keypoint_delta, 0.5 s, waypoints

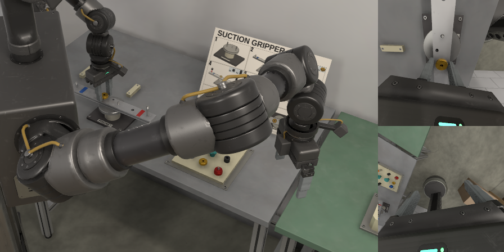R 256 893 847, 0 100 0, 26 0 -97, 110. L -254 1218 1510, 0 100 0, -66 0 -75, 34. Base. Camera 1311, 2 67 74, 100 -3 0

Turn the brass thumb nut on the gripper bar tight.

R500500500500500500500500500 L501499500561501492436501505 B500500500
